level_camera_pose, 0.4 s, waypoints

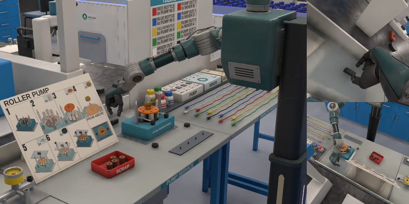R -169 711 1867, 1 100 0, -81 1 58, 14, tips 15 26 124, 15 67 125, 6 43 75, -10 40 66, -21 39 60. Base. Camera 768, 0 33 94, 100 0 0
R458678717501600500419501558014t500500500i500500500m500500500r500500500l500500500 B500500500

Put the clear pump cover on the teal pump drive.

R457686716501600501419500559014
